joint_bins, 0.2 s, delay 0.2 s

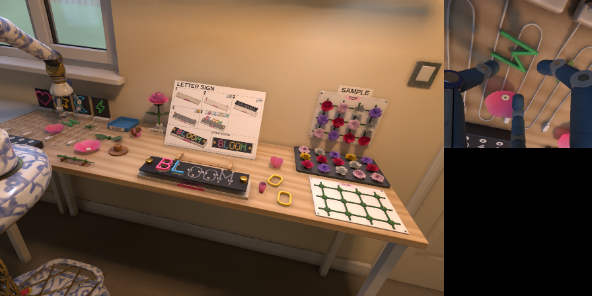R joints -42 54 -32 76 31 55 105, 592 227 72, 5 2 -100, -19 -98 -3, 56, tips 0 -36 147, 31 18 147, -31 18 147. Torso joints 516. Base. Camera -346 -711 550, 86 15 -48, 21 -97 8

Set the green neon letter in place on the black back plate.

130 134 132 130 132 115 125 99 128 128 128 128 128 128 128 128 128 128 128 128 128
